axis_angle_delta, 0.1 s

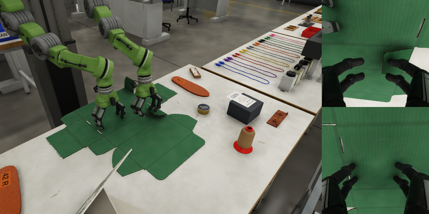R 570 -70 17, 1 0 -100, 0 100 0, 91, tips 18 -53 147, 18 53 146, -18 53 146, -18 -53 147. L 671 67 34, 21 -9 -97, 1 100 -9, 47, tips 18 32 131, 18 -31 131, -18 -31 131, -18 31 130. Base. Camera 1258 -469 663, -55 58 -60, 71 70 3

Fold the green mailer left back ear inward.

right position: -0.2 0.0 -1.8; rotation: -0.28 0.96 0.04 0.5; gripper: 9.6; thumb: 0.0 0.0 0.0; index: 0.0 0.5 0.1; middle: 0.0 0.0 0.0; ring: 0.0 1.2 0.2
left position: -1.1 1.7 4.3; rotation: -0.08 -1.00 0.01 5.1; gripper: 4.5; thumb: 0.0 -0.1 0.0; index: 0.0 0.0 0.0; middle: 0.0 0.1 0.0; ring: 0.0 0.0 0.0
base: 0.0 0.0 0.0
